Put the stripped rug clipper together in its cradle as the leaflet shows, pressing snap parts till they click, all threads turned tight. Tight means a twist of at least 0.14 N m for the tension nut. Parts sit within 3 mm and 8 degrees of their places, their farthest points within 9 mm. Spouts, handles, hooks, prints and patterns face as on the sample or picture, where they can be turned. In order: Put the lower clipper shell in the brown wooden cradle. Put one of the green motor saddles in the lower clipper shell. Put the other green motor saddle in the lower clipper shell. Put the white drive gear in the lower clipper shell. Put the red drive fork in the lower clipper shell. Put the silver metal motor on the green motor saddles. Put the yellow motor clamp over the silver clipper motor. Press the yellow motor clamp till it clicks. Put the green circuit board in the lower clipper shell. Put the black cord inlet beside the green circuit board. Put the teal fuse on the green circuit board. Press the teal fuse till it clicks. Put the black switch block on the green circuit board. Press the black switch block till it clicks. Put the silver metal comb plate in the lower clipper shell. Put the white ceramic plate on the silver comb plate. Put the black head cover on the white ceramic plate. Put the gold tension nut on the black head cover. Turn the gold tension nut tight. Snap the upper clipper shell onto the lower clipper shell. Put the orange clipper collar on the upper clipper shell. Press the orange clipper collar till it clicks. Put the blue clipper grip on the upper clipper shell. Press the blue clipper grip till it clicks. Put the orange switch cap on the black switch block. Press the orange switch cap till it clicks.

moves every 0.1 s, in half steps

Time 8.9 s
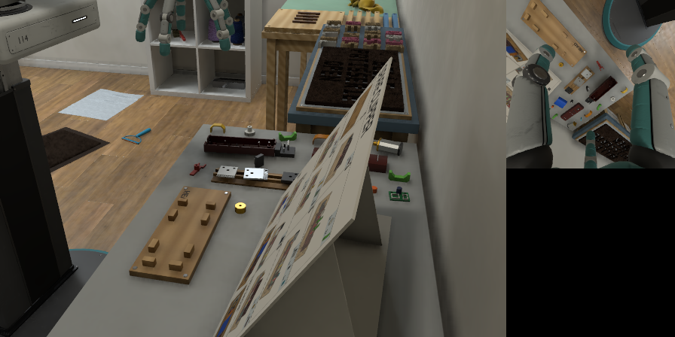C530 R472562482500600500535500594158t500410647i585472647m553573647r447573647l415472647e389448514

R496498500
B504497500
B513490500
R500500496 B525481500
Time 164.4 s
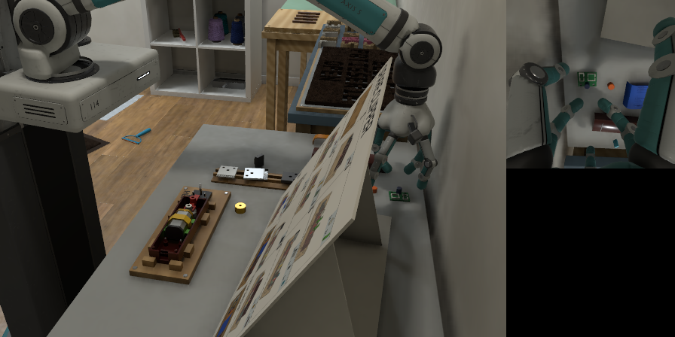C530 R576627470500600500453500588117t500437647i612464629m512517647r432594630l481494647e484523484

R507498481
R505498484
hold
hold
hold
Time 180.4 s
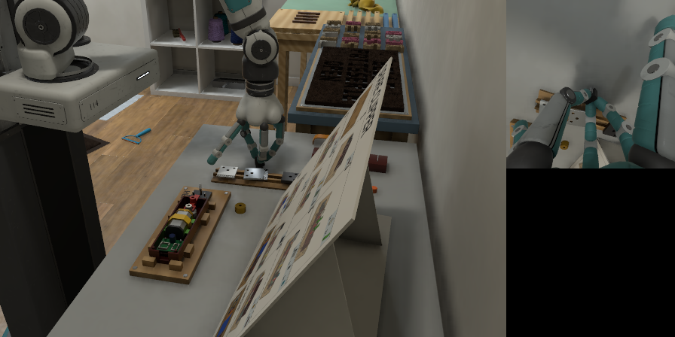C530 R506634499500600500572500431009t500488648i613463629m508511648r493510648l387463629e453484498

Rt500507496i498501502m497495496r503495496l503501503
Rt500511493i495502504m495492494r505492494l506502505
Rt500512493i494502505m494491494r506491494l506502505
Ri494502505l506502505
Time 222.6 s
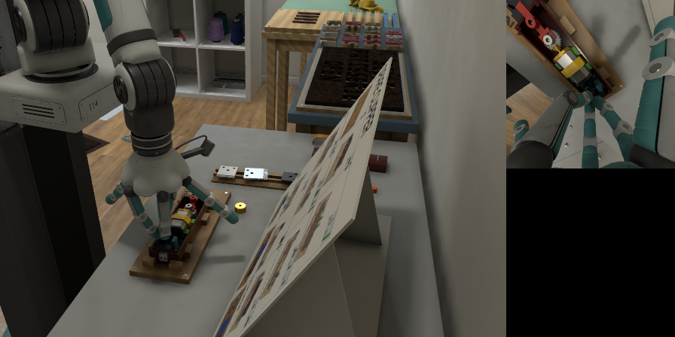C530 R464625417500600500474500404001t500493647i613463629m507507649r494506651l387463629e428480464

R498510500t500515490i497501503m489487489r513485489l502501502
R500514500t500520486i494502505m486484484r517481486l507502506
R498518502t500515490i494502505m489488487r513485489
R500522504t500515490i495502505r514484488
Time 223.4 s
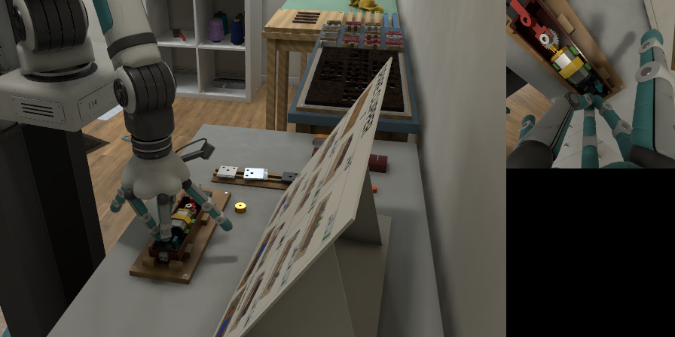C530 R464626417500600499474499404000t500497645i602467638m506505648r495503650l397466637e429480463

Rm485484485r516481485
Rt500515490i498501501m487487488r514484488l502501501
R498528504t500510494m491491493r510489493
R498514504t500504498i500500501m497497498r503496498l499500500
R498496502t500499500i502499499m500500499r500501500
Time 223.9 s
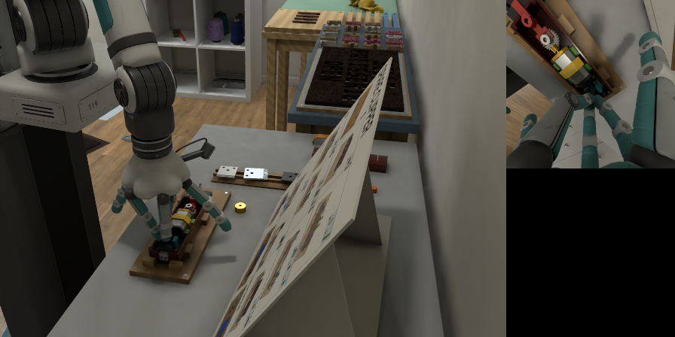C530 R464626417500600500474500404000t500496645i601467639m507506648r494503650l398467638e429480463

R498480502t500497500i505498496m500502499r497506499l495498497
R498470502t500493501i507498494m501504499r498506497l495498495
R498476502t500490501i508497493m502506499r496509497l493498494
Rt500487501i507498494m504508499r495510498l492498493
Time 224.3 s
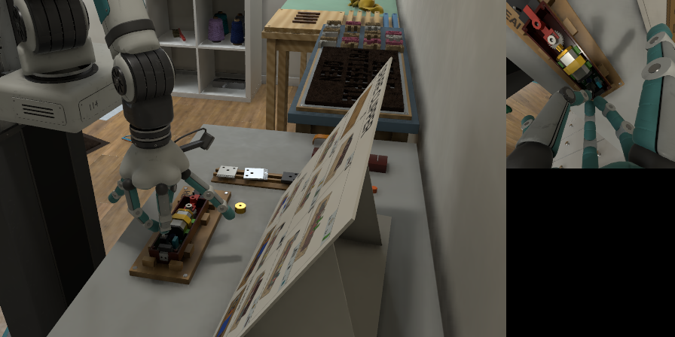C530 R464622417500600500474500404009t500487646i608465633m509510647r492509647l394465635e426478466

Rt500488501m505508500r494510500l494498494
Rt500493501i503499497r496507500l493498494
Rm502504500l496499496
Rt500488500i500500499m505508499r495508499l493498493
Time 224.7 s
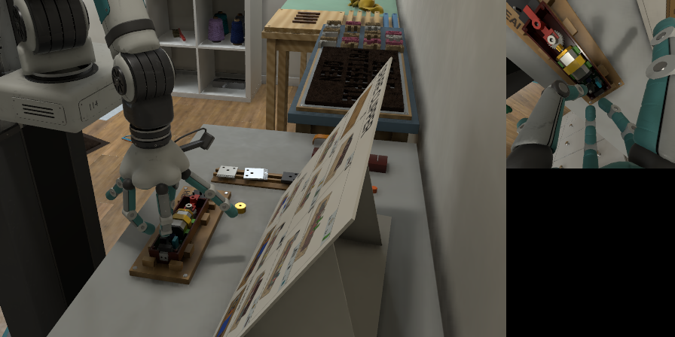C530 R464622417500600500474500404027t500478647i612464629m513517647r487517647l390464632e426478466

Rt500483500m505508499r495508499l493498493
Rm506509500r494508500
Rm507510501r492510501l494498493
hold
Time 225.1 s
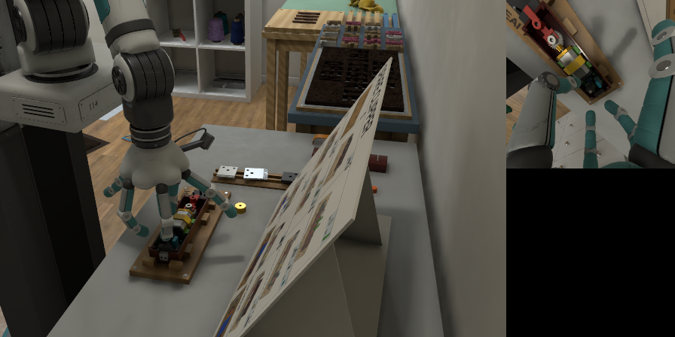C530 R464622417500600500474500404055t500462647i610464630m520528646r480528647l386463628e426478466

hold
hold
Rl496498495
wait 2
R512498523500498500500
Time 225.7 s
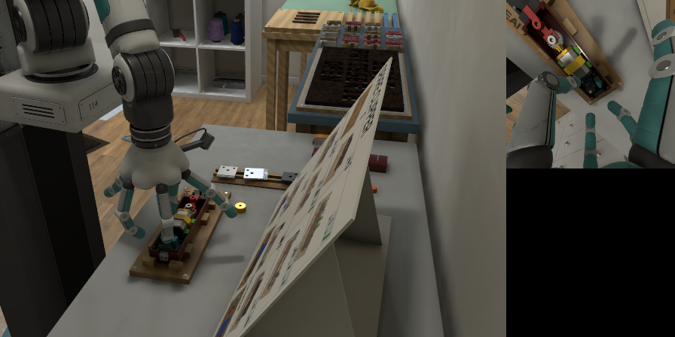C530 R464622418500600500474500404061t500461647i610464630m523531647r477531647l386463628e426478466

R526498548500496500500
R543498575500494500500
R555500594500492500500
R560500605500492500500
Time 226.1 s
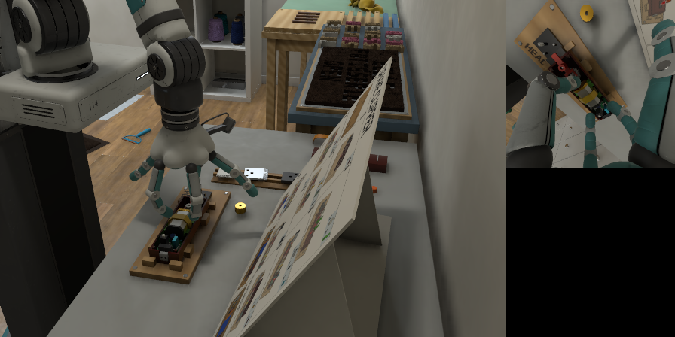C530 R474622435499600500478499402061t500461647i610464630m523531647r477531647l386463628e429477473

R562502609500490500500
R562502611502490498500
R562504609502492498500
R562506607502492498500
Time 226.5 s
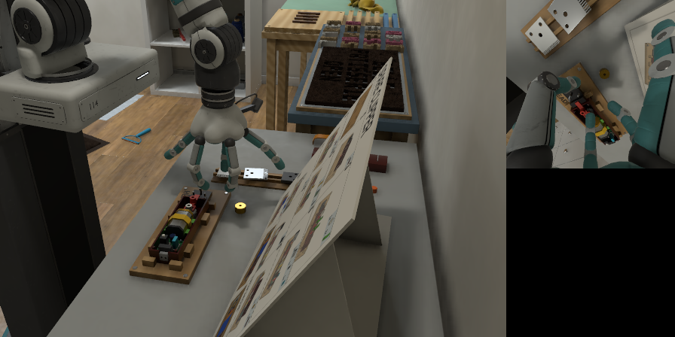C530 R488623458499600499485499401061t500461647i610464630m523531647r477531647l386463628e434476482

R562508607502490498500
R560510605502490498500
R557510597502492498500
R541514571502494500500
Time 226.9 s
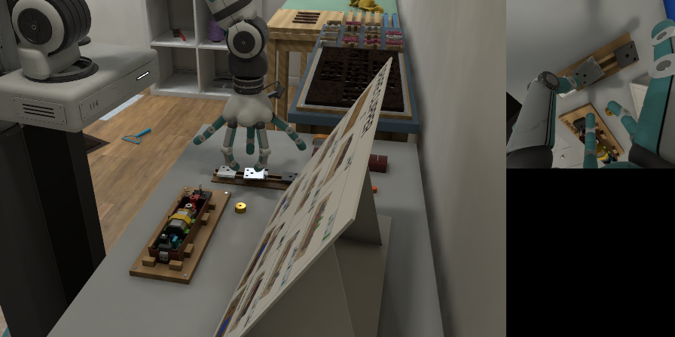C530 R501625480500600499491499400061t500461647i610464630m523531647r477531647l386463628e442479489

R523516542
R509512517
hold
hold
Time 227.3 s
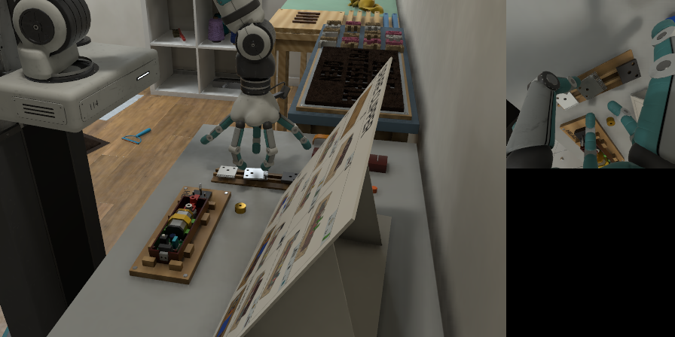C530 R503627484499600500492500400061t500461647i610464630m523531647r477531647l386463628e446481491

hold
hold
hold
R496498498
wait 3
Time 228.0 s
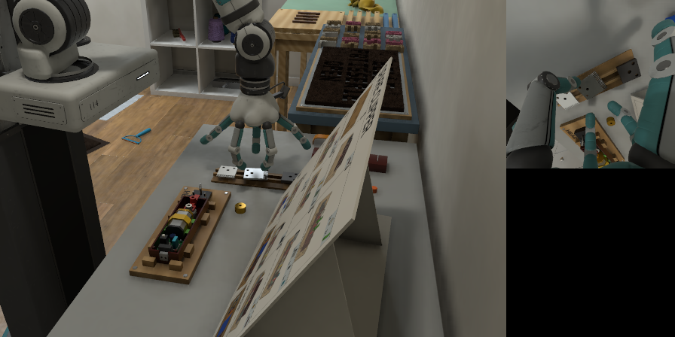C530 R503627483500600500492500400061t500461647i610464630m523531647r477531647l386463628e446480491

R498514498l497500498
R498528498
R498534498l498500498
R498530500500498498500l498499498
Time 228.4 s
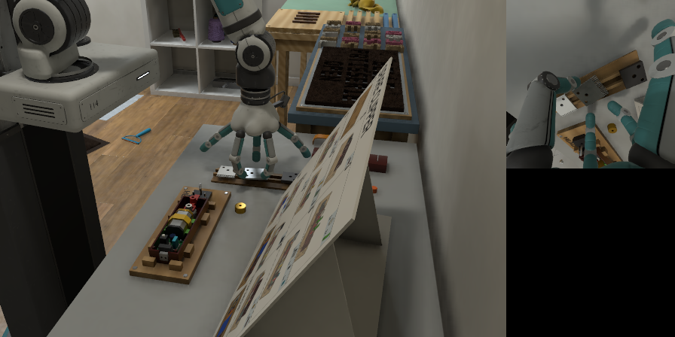C530 R503633483499600500492500400061t500461647i610464630m523531647r477531647l384463626e450483491

R496524500l500500499
R496518500l500500499
R498510498
Rl502500502
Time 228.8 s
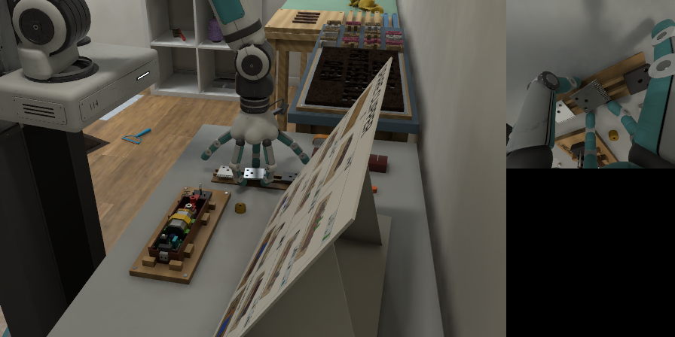C530 R503637483500600500493500400061t500461647i610464630m523531647r477531647l387463628e453485490

Rl501500501
hold
Rt500507500m498497500r503497500
hold
Rt500507499m498497500r503497500
Rt500503500m497497500r503496500
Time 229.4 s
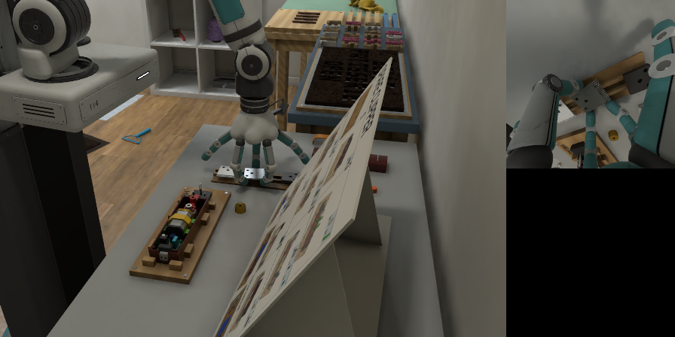C530 R503637483500600500493500400052t500468647i610464630m521528647r480528647l388463629e453485490

Rm497497500
Rt500501500m498497500
Rm498496500r503496499
Rt500502499m498495499r503494498
Rt500503498m497494498
Rt500505498r503494498
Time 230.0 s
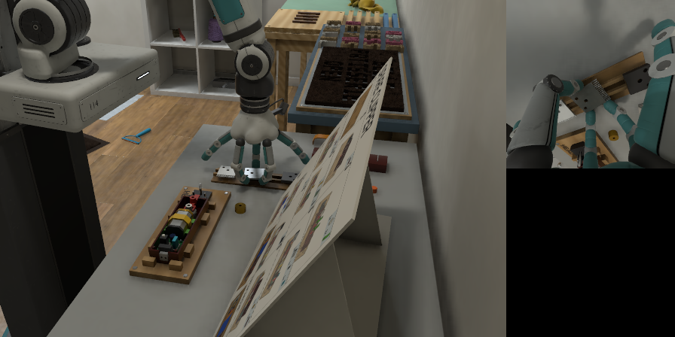C530 R503637483500600500493500400046t500468647i610464630m518525647r482524647l388463629e453485490

Rt500507498
Rt500508497r502496498
hold
R496496500
R494480496500496500500
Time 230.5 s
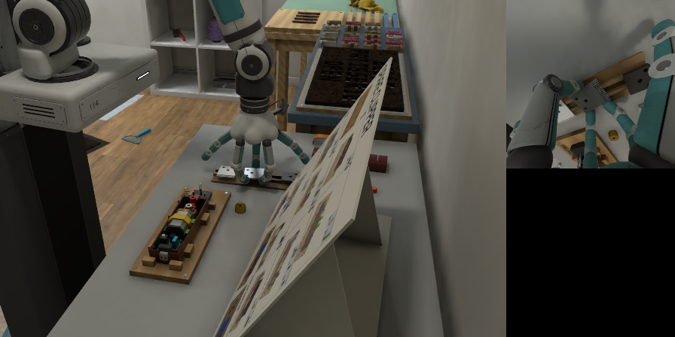C530 R503637483500600500493500400045t500469647i610464630m518525647r482524646l388463629e453485490

R489464491500486500500
R475464480500464500500
R462472467500444500500
R457480461500434500500
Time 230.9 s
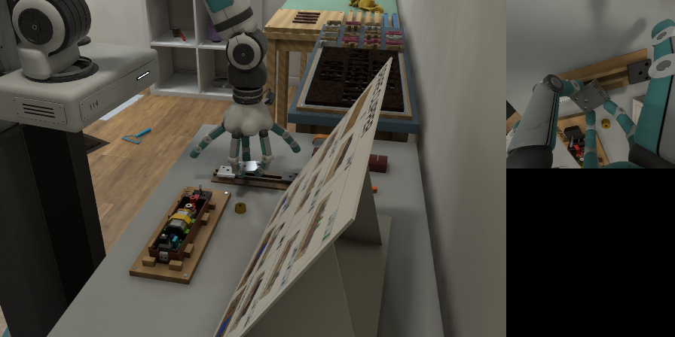C530 R498630479500600500518500402045t500469647i610464630m518525647r482524646l388463629e446481489

R455482461500430500500
R455482463500430500500
R455482463500430500500
R455482461498430500500
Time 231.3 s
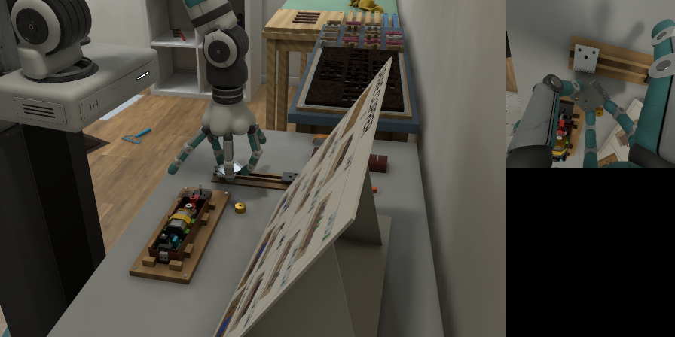C530 R489627471500600501564500424045t500469647i610464630m518525647r482524646l388463629e438477486

R455484461498430500500
R455484463500430500500
R457486465500434502500
R468496474500452502500
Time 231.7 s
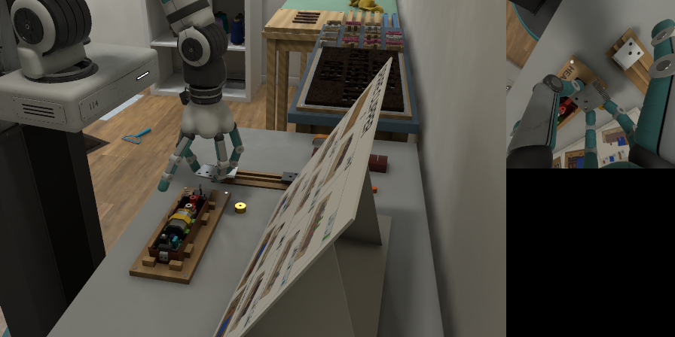C530 R479624463500600500594500465045t500469647i610464630m518525647r482524646l388463629e430474485

R481506485500470500500
R493506491
R496502498498496500500
R498498500
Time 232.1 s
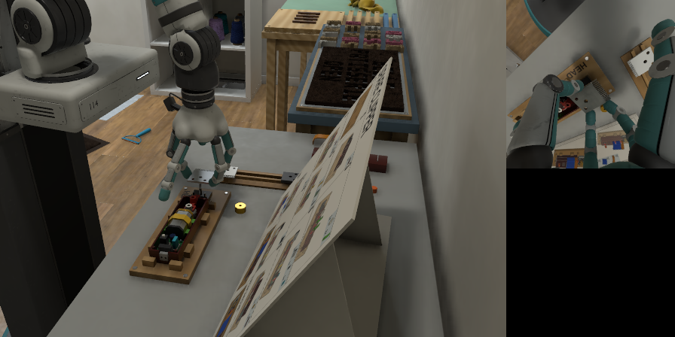C530 R477625461500600500598500478045t500469647i610464630m518525647r482524646l388463629e430475484

hold
hold
R496502500
R494504502
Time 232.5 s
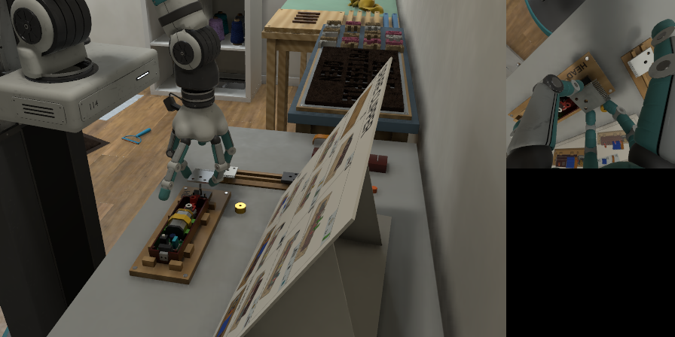C530 R477625461500600500598500478045t500469647i610464630m518525647r482524646l388463629e430475484

R494506502
R498506500
R498506500
R498506500
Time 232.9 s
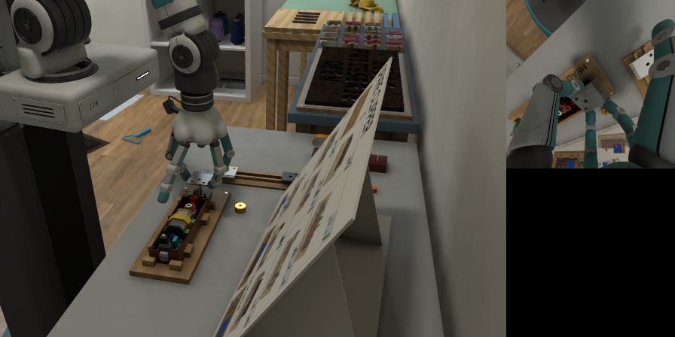C530 R477626461500600500598500478045t500469647i610464630m518525647r482524646l388463629e431475483

R498510500
R498516500
R498518500
R498518498
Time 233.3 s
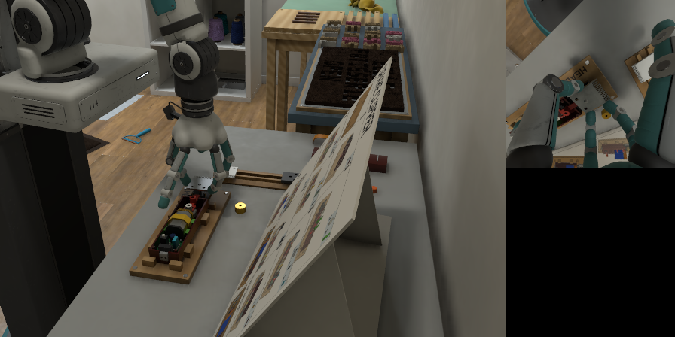C530 R476630461500600500598500478045t500469647i610464630m518525647r482525646l388463629e435476482

R498516498
R498516500
R500510500
R498504500
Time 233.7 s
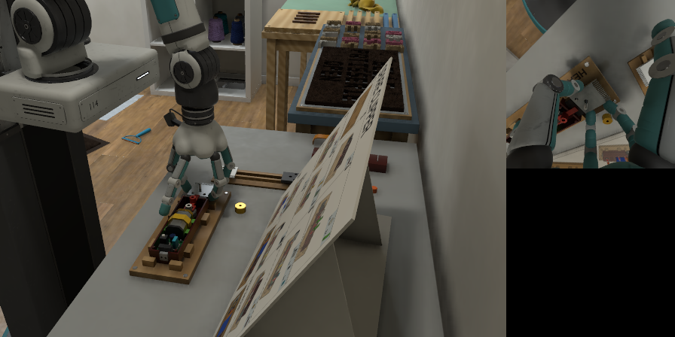C530 R477633461500600500598500478045t500469647i610464630m518525647r482525646l388463629e438478480

hold
hold
hold
Rt500494500m502503499r498503499
Rt500495499
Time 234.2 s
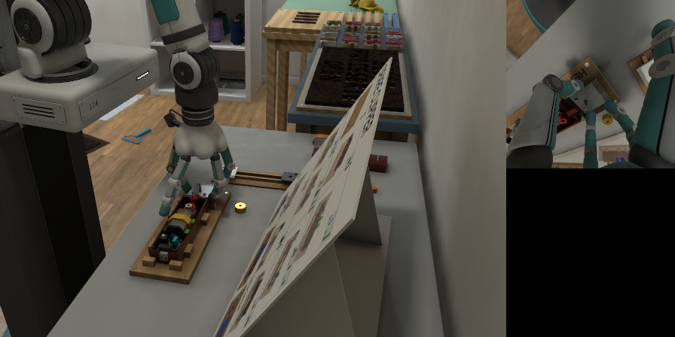C530 R476633461500600500598500478047t500468646i610464630m518525647r482525646l388463629e438478480

Rt500495499
Rt500495500m503504500r497504500
Rm503504501r498503501
Rt500497501m503504501
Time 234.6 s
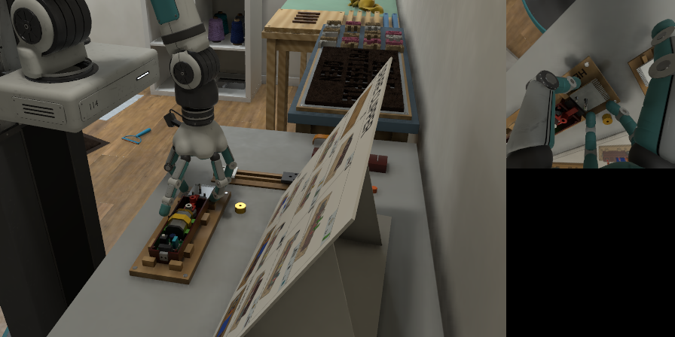C530 R476633461500600500598500478058t500461646i610464630m521529646r479529646l388463629e438478480

Rm503504501
Rr499501501
Rr498501501
hold
Rr497501501
hold
R498496498r497501501
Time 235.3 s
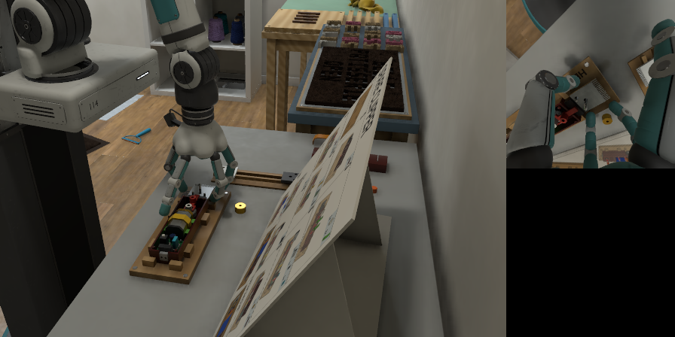C530 R476633461500600500598500478062t500459647i610464630m524533647r479529647l388463629e438478480

R498476498r496501501
R498454500
R498444500r500501500
R498450500r502500500
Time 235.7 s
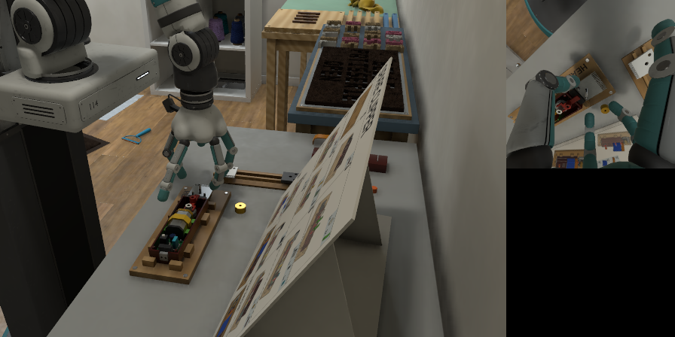C530 R477624461501600500598499478064t500459647i610464630m524533647r476530647l388463629e430475484

R498470500r503500499
Rr502499499
hold
hold
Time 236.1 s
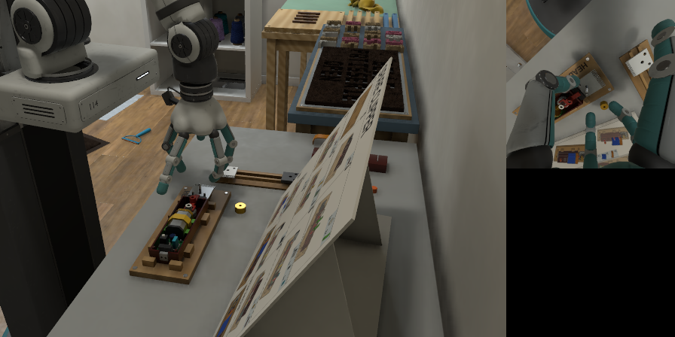C530 R477622461500600500598500478063t500459647i610464630m524533647r478530647l388463629e427473486

B500499500
B498491500
B495477500
B493463500
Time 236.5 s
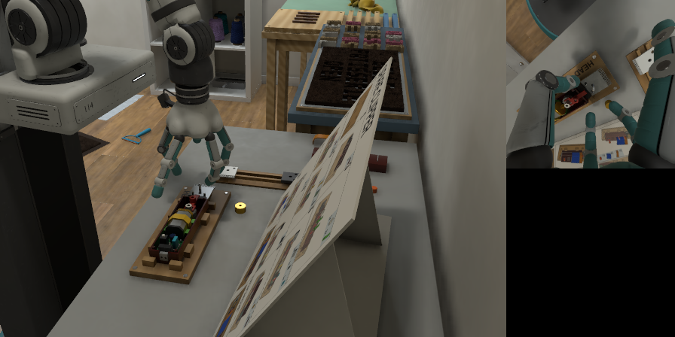C530 R474622457500600499598500478063t500459647i610464630m524533647r478530646l388463629e425473482

R494498494502500500500 B491455500
B491455501
B492464501
B496478500
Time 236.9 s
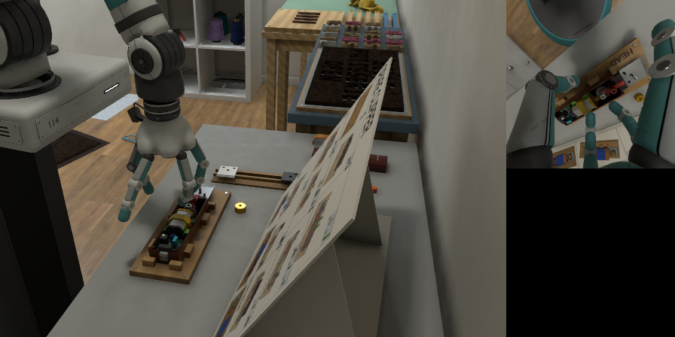C530 R463622440500600501598500478063t500459647i610464630m524533647r478530646l388463629e415473466

hold
hold
hold
hold
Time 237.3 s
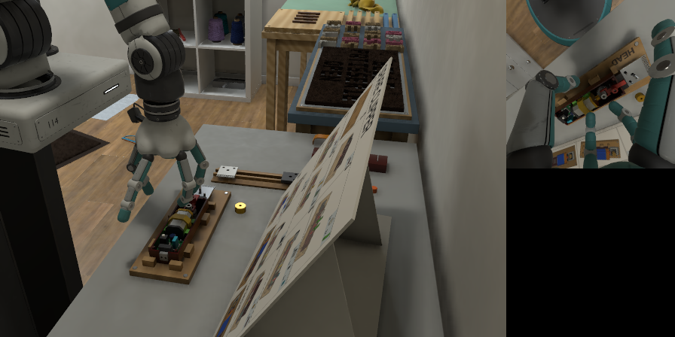C530 R464622441500600500598500478063t500459647i610464630m524533647r478530646l388463629e414473464

hold
hold
hold
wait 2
Rt500495502m503504501r497504502
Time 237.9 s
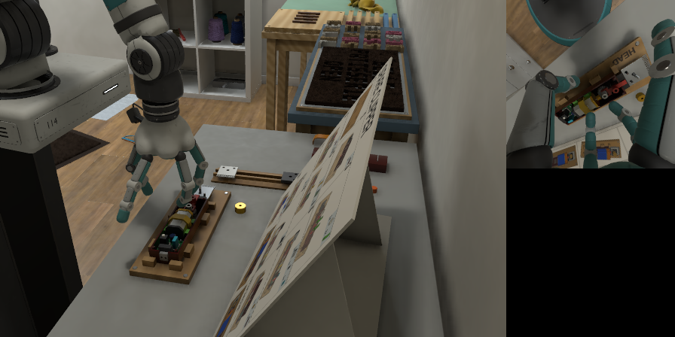C530 R464622440500600500598500478063t500459647i610464630m524533647r478530646l388463629e414473464

Rt500480504i502499499m512516503r488517504
Rt500464503i500500501m520527503r477532504
Rt500459498m522530499r474535499
Rt500471496i501500500m519526496r480528495
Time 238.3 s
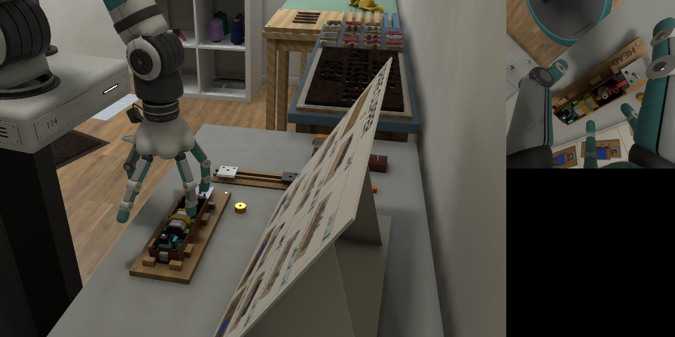C530 R464622440500600500598500478129t500425650i611464630m542557651r458558651l388463629e414473464

Rt500484496r489515495
hold
hold
Rt500500499
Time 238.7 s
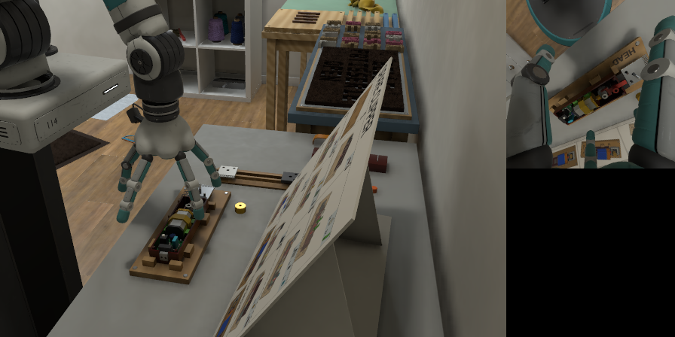C530 R464622440500600500598500478158t500409647i613463629m553573647r447572647l388463629e414473464

R498498500500498500500t500504500m500499500r501499500l499500500
R501498508500484500500t500508500m497496500r503496500
R509500519500464500500t500510500m495494500r505494500
R514500529500444500500t500511500m494492500r506492500
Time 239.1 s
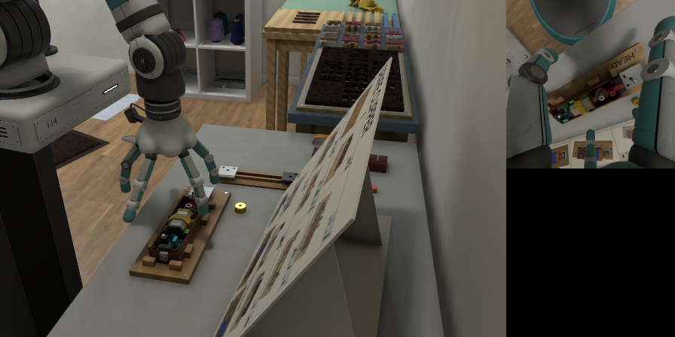C530 R465622442500600500600500491152t500417647i613463629m550569647r450568647l386463628e415473465

R517498535500430500500t500509500m494492500r506492500
R517498537500424498500t500507500m494492500r506492500
R517500537502424498500t500504500m494491500r506492500
R517500537502424500500t500504500m494491500r506491500
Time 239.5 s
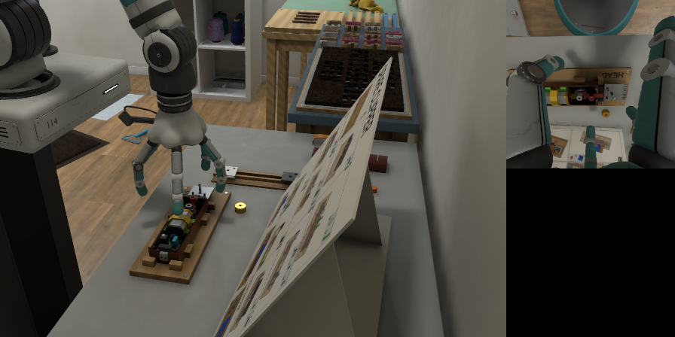C530 R469622450500600500590500545129t500428647i613463629m542559647r458558647l387463629e416474468

R517498537500424500500t500505500m494491500r506491500
R517498539500424500500t500507500m493491500r506491500
R517500539502424500500t500508500m493491500r507491500
R517502537502424500500t500508500m493491500r507491500
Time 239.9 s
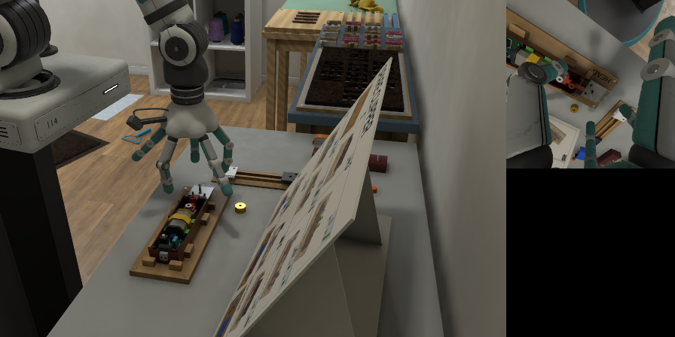C530 R473622459499600500551500586106t500435647i613463629m535548647r465548647l387463629e419474470

R517502537500424498500t500508500m493491500r507491500
R517502537500422498500t500508500m493491500r507491500
R517504537502422500500t500508500m493490496r507490496
R517506537502424500500t500509500m493490492r507490492
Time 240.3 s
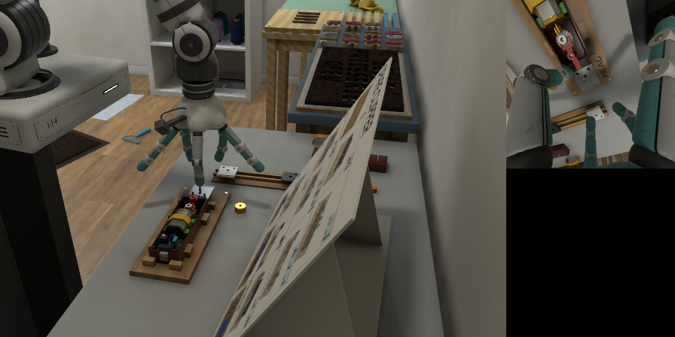C530 R477623468500600500495500600081t500445647i613463629m526537646r474537646l387463629e422475473

R517508537500424500500t500510500m494492490r506492490
R517508537500424500500t500510497m497496494r502496494
R517508537502424498500t500511493m499498496r501498496
R517506537502424498500t500511490
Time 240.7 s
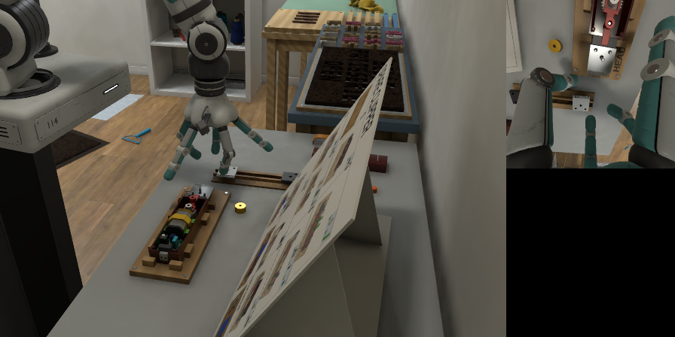C530 R482625476500600500441500581059t500458644i613463629m521529637r479529637l387463629e426477476

R517508537500424500500t500506500i499500501m497495497r503495497l501500501
R517508537500424500500t500499501i499500500m500500499r501500500
R517508537502424500500t500501497m500501501r500501501
R514512529502440498500t500500497i501500499
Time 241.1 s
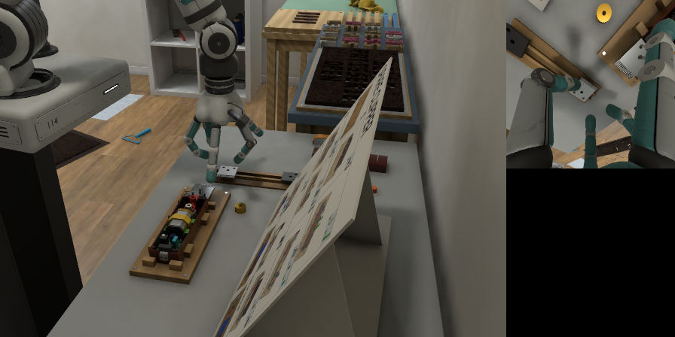C530 R486627484499600500407500536054t500463640i610464632m520527635r481527636l388463630e430479480

R507516519502460498500t500502496i502499498m501501501
R501512508500480500500i502499498l500500499
R500504502500494500500i504499496
Rl499500499
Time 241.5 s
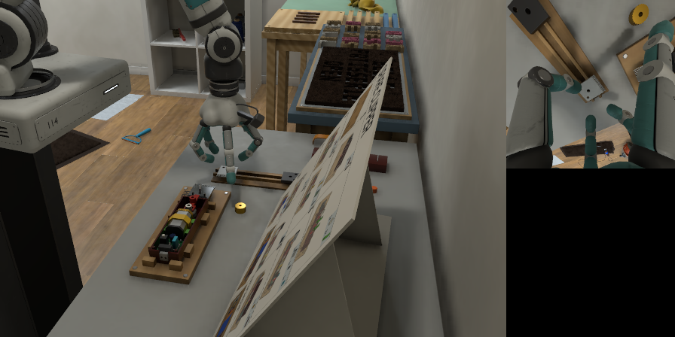C530 R487630487500600500402500518054t500465637i610464632m521528636r480528636l390464631e434481481

hold
Rl498499498
R498514498l496499496
R498536498l497499497
